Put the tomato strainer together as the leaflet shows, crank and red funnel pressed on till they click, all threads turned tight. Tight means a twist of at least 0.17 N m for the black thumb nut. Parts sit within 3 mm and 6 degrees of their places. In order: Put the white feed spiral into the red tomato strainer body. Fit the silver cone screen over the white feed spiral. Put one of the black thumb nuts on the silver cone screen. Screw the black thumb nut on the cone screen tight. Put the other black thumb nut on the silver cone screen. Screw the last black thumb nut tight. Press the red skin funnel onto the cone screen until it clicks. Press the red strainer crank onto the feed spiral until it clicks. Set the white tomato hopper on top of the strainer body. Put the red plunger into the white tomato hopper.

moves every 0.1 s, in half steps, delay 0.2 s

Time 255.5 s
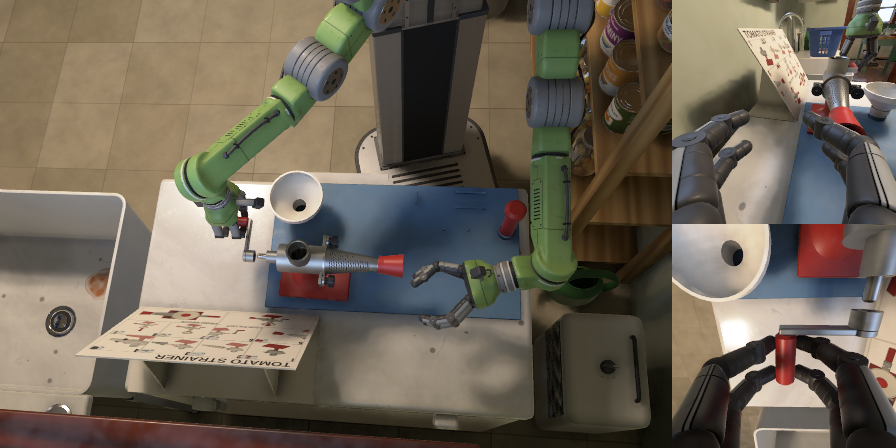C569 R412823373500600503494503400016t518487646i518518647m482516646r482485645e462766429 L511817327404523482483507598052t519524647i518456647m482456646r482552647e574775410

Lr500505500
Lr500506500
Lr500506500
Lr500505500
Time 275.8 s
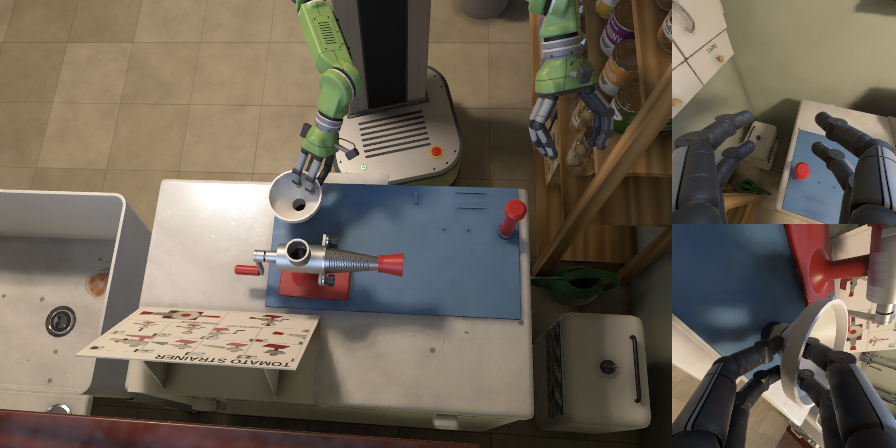C569 R448838399462570439463428441000t519495645i518508646m482506646r482493646e448786510 L574756378515558420402500482064t519540647i518460647m482460646r482540647e554765490

R501476502
R500472503
R498474501
R498480501
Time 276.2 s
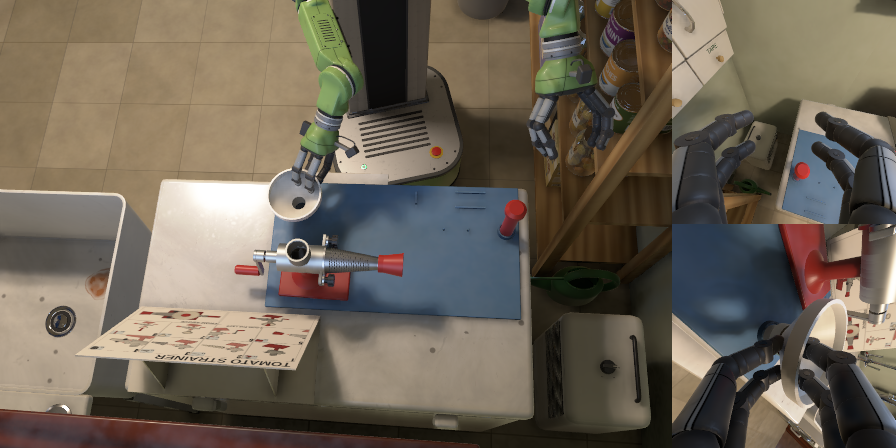C569 R449835399463570439463428441000t519495645i518508646m482506646r482493646e448786510 L574756378515558420402500482064t519540647i518460647m482460646r482540647e554765490

hold
hold
hold
R512480492
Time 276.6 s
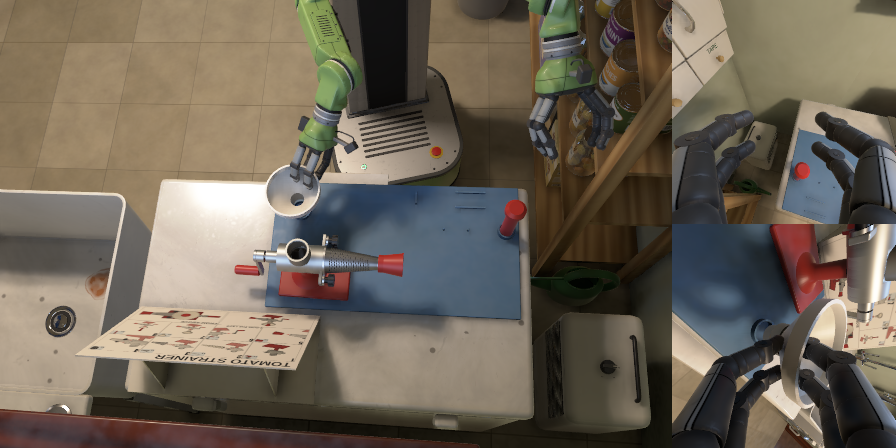C569 R448831399463570439463428441000t519495645i518508646m482506646r482493646e448785511 L574756378515558420402500482064t519540647i518460647m482460646r482540647e554765490

R523458483498498501500
R533438474498496501500
R541426471498496501500
R549410462500494500500
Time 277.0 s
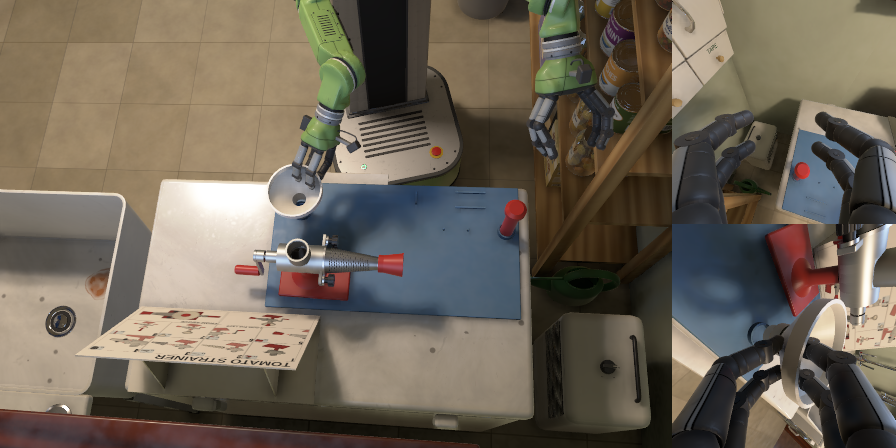C569 R451826397463570439463428441000t519495645i518508646m482506646r482493646e448784508 L574756378515558420402500482064t519540647i518460647m482460646r482540647e554765490

R552400456501492502500
R548394449500492503500
R540396442498492501500
R522404429498490501500
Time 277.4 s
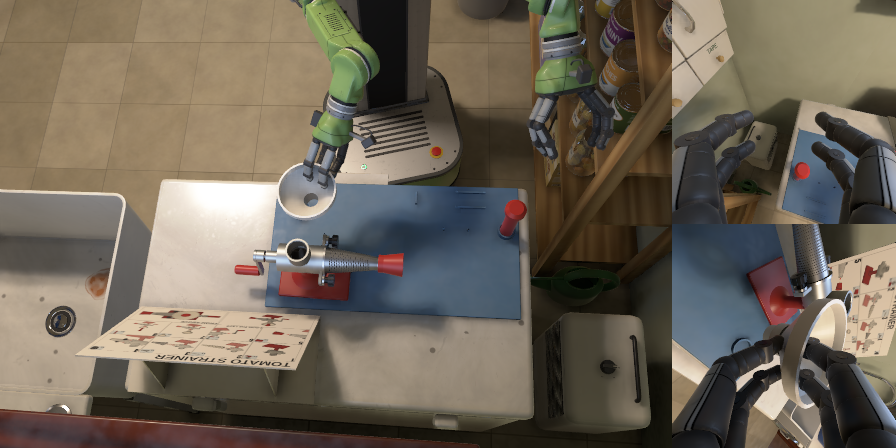C569 R460808390465569437467428439000t519495645i518508646m482506646r482493646e452782498 L574756378515558420402500482064t519540647i518460647m482460646r482540647e554765490

R497416419498486501500
R466446419498486501500
R441480427498488501500
R437506441498490501500
